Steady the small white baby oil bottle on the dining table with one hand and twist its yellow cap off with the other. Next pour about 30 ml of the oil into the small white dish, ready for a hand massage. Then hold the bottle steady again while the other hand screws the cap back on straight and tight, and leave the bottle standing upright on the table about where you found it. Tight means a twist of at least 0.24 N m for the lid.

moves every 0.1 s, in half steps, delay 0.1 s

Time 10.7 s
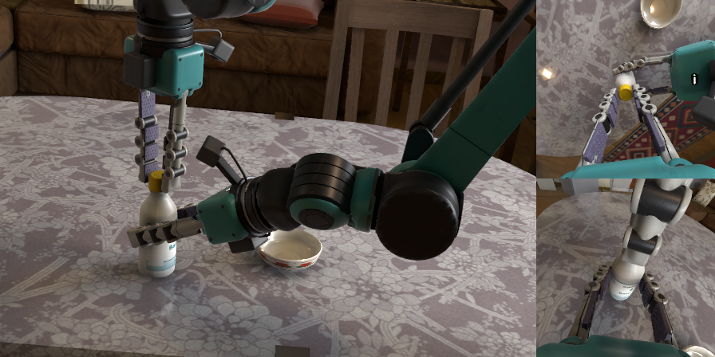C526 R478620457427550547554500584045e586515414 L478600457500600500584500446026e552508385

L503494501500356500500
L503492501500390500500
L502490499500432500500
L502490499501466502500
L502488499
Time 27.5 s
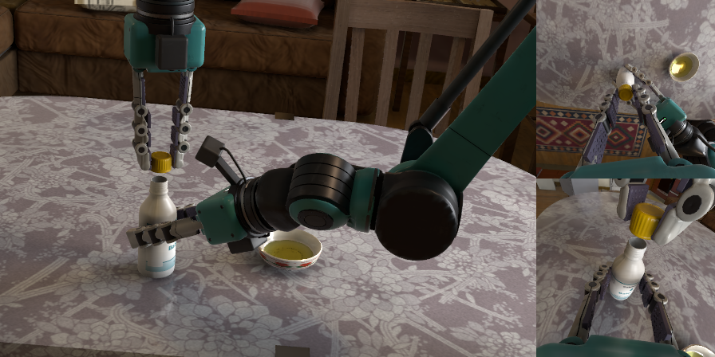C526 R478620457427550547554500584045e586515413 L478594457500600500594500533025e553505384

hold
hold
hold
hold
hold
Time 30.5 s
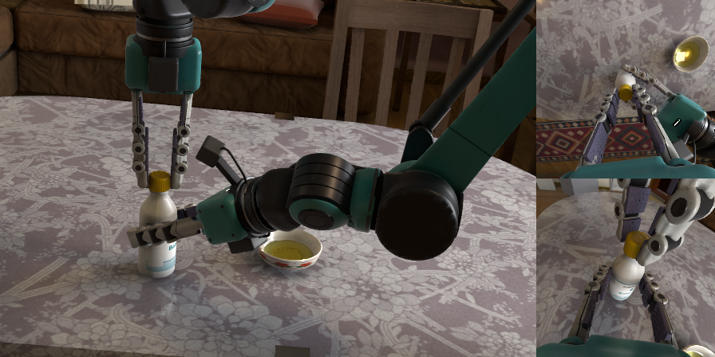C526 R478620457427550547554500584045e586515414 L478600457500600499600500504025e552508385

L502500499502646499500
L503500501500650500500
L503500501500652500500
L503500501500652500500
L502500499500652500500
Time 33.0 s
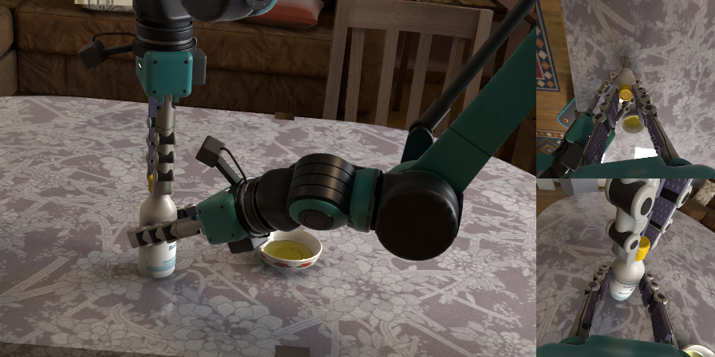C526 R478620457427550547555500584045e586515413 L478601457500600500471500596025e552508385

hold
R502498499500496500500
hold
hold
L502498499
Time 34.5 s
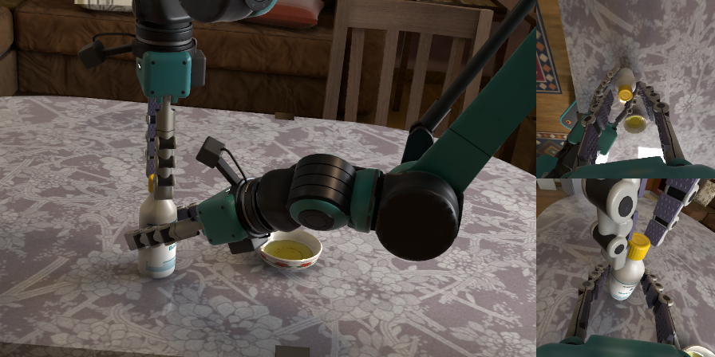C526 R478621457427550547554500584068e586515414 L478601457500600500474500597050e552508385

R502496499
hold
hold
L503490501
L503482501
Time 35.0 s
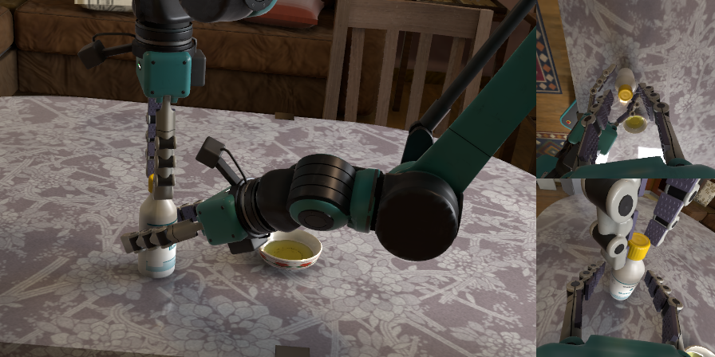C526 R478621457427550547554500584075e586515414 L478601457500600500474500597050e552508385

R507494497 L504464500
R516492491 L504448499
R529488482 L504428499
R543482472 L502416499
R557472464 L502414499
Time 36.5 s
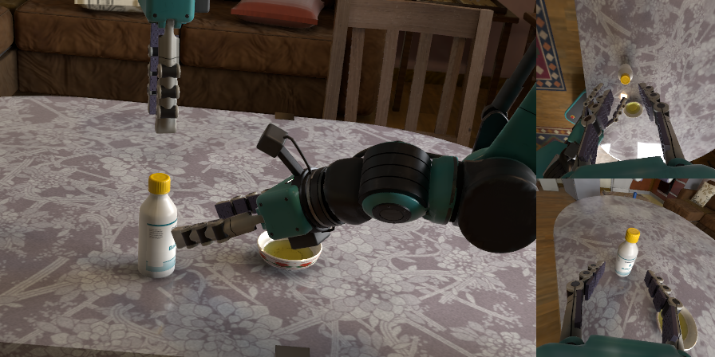C526 R494611447427550547554500584075e592501408 L478580457500600500474500597050e554500382

hold
hold
hold
hold
hold
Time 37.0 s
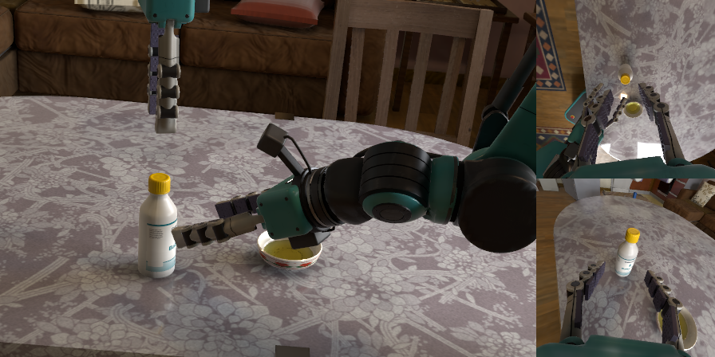C526 R494611447427550547554500584075e592501408 L478580457500600500474500597050e554500382

hold
hold
hold
hold
hold
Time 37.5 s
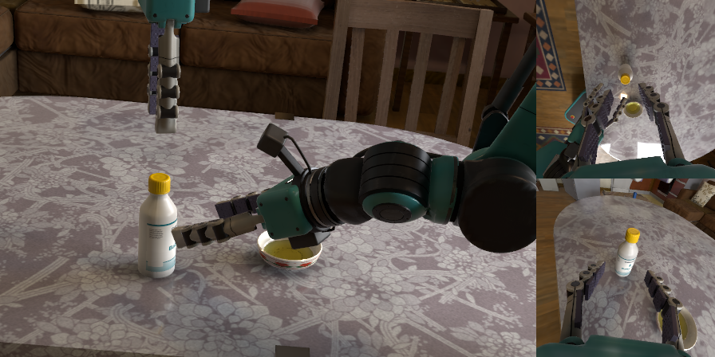C526 R494611447427550547554500584075e592501408 L478580457500600500474500597050e554500382

hold
hold
hold
hold
hold
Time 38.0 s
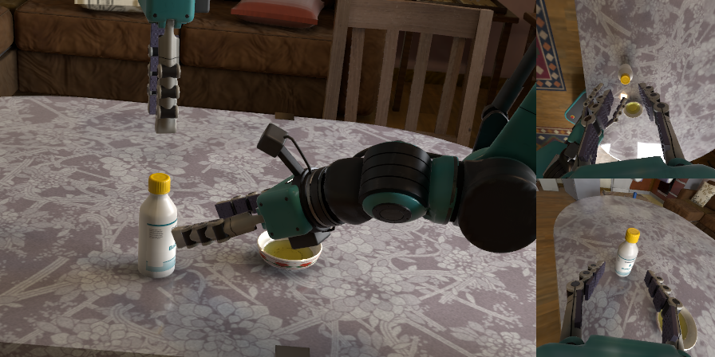C526 R494611447427550547554500584075e592501408 L478580457500600500474500597050e554500382

done
